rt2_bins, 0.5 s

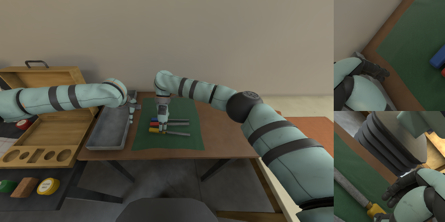R 453 14 43, 0 0 -100, -99 13 0, 20, tips 13 23 104, 18 57 105, 3 55 106. L 504 156 68, -15 1 -99, -99 5 15, 81, tips 13 10 103, 18 -88 105, 3 -89 105. Base. Head 0 39. Camera 166 3 479, 66 0 -75, 0 -100 0

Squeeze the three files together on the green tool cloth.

0 143 67 151 129 128 59 160 128 124 128 128 130 128 128 132 128 120 49 113 129 132 132 0 128 128 128 128 128 128 128 128 128 128 128 128 128 128
